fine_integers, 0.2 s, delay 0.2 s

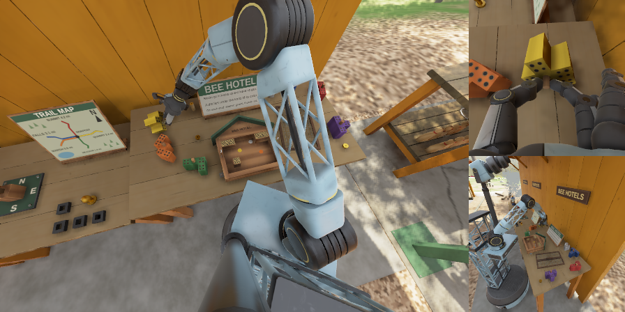R 373 759 71, -30 56 -77, 89 46 -1, 9, tips 0 -18 174, 30 108 170, 0 14 176, -30 103 173. Base. Camera -3 225 759, 39 14 -91, 34 -94 0
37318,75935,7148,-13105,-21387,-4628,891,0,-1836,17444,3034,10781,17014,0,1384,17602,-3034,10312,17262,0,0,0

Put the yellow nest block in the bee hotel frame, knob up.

37312,76464,9137,-13940,-23906,-2849,0,0,393,16446,3034,10046,17393,0,-1949,15785,-3034,9607,17576,-28,1,0
